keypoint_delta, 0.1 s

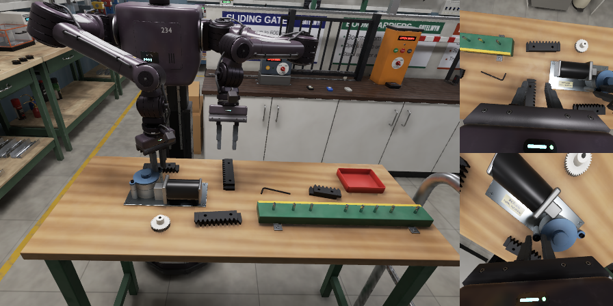R -204 506 699, 0 100 0, -69 0 -72, 19. L 10 419 698, 0 93 -38, -100 -1 -2, 35. Base. Camera 587, 2 54 84, 100 -5 0

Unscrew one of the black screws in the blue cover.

R500500500509500485489500516 L500500500501500500501500500 B500500500
